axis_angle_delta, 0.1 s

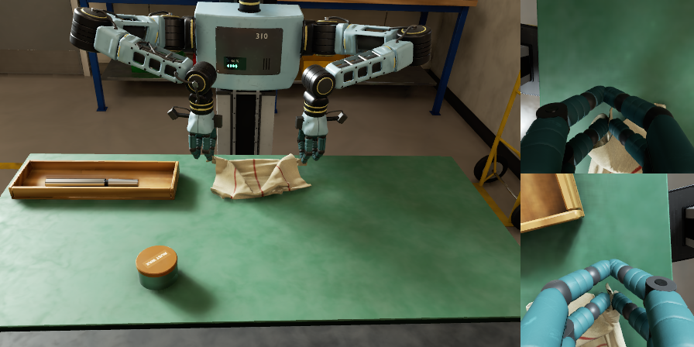R 380 -125 51, 0 0 -100, -98 21 0, 0, tips 18 -2 131, 19 6 133, -19 11 131, -19 -4 131. L 381 168 50, 0 0 -100, 99 17 0, 0, tips 18 2 131, 19 -7 133, -19 -5 132, -19 9 132. Base. Camera 1448 -42 706, -83 6 -56, 4 100 4

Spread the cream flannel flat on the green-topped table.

right position: -2.1 0.0 -1.7; rotation: 0.23 0.94 0.25 0.3; gripper: 0.1; thumb: 0.1 3.1 -2.4; index: 0.0 -4.7 -4.4; middle: 0.0 -4.3 -3.6; ring: 0.0 4.1 -3.9
left position: -2.1 0.0 -1.6; rotation: -0.10 1.00 -0.01 0.3; thumb: 0.0 -3.1 -2.4; index: 0.0 4.6 -4.3; middle: 0.0 4.4 -4.1; ring: 0.0 -4.7 -4.1
base: 0.0 0.0 0.0
